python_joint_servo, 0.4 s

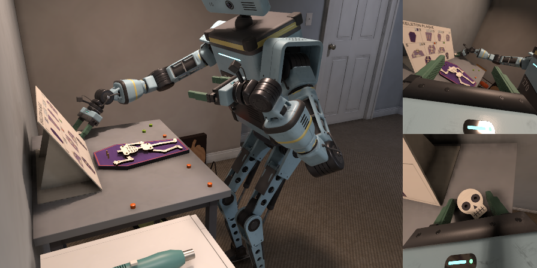R joints 72 34 -48 59 -117 39 -12, 728 -318 16, 68 27 -68, 36 -93 0, 71. L joints 24 42 27 133 -67 66 -21, 389 256 339, 43 -90 -7, -88 -44 19, 110. Torso joints 438. Base. Camera 835 1147 598, -41 -83 -39, -90 43 2
right.servo_j([1.262, 0.598, -0.840, 1.026, -2.039, 0.685, -0.211])
right.gripper.move(0.071)
left.servo_j([0.417, 0.729, 0.477, 2.320, -1.163, 1.150, -0.373])
left.gripper.move(0.110)
torso.move(0.438)
base.move(0.000, 0.000, 0.000)

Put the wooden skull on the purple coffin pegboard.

right.gripper.move(0.031)
